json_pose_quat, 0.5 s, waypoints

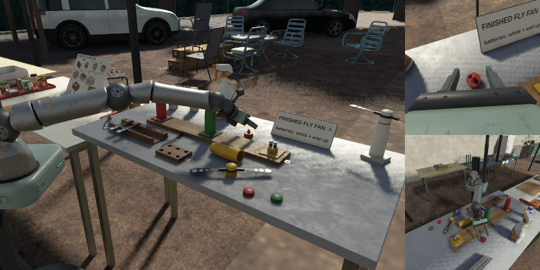R 891 311 64, 67 45 -59, 56 -83 0, 60. Base. Camera 684 -920 566, 1 91 -41, 100 -1 0
{"arm": {"position": [0.891, 0.311, 0.064], "rotation": [0.133, -0.853, -0.260, -0.432], "gripper": 0.060}, "base": [0.000, 0.000, 0.000]}

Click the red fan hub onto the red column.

{"arm": {"position": [0.891, 0.312, 0.019], "rotation": [0.136, -0.849, -0.268, -0.434]}}
